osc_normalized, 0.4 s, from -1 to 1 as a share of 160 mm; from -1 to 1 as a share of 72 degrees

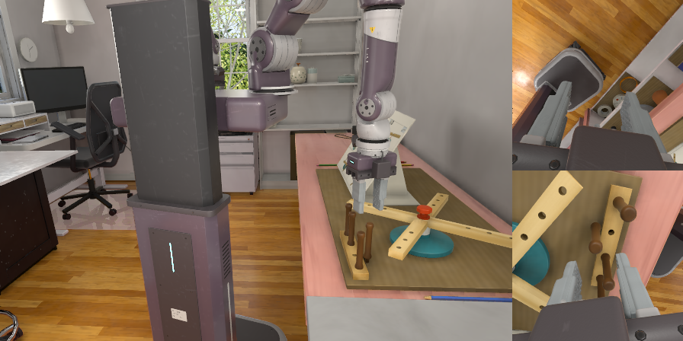R -72 -452 155, 0 0 -100, -59 80 0, 40. L 441 189 313, 0 0 -100, 64 -76 0, 56. Base. Camera -829 -474 472, 89 34 -30, 35 -94 -4

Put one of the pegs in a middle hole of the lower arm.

[-0.037, -0.033, -0.244, 0.000, 0.000, 0.000, 0.14, 0.000, 0.000, 0.000, 0.000, 0.000, 0.000, -0.19, 0.000, 0.000, 0.000]
